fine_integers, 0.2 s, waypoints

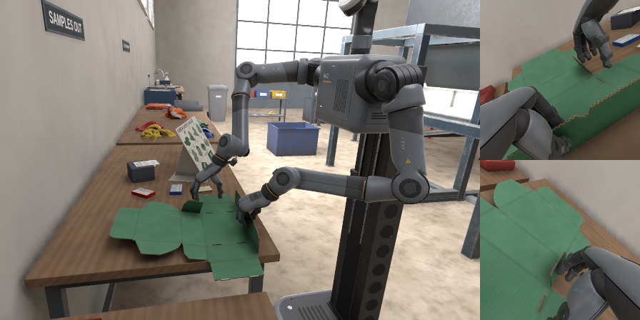R 551 -97 74, -13 0 -99, 99 -3 -13, 72, tips 17 3 123, 28 91 124, 6 91 125, -17 91 121. L 440 61 51, 0 -27 -96, -100 9 -3, 0, tips 17 -33 122, 23 -47 123, 6 -47 122, -12 -46 120. Base. Camera 697 970 563, -23 -93 -30, -97 23 4
55086,-9705,7374,-21835,-21293,1377,7207,1664,251,12319,2762,9106,12439,560,9110,12454,-1656,9123,12100,43954,6120,5135,19833,-21799,2999,0,1728,-3318,12236,2348,-4702,12342,560,-4676,12196,-1250,-4601,11980,0,0,0

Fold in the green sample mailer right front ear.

53738,-12631,9426,-22018,-21571,920,7496,1664,1,12319,2762,9354,12438,560,9360,12454,-1656,9373,12100,43887,6224,4085,19856,-21765,2813,0,1984,-5453,11424,2248,-3510,11763,560,-4357,12047,-1250,-4499,11937,0,0,-3
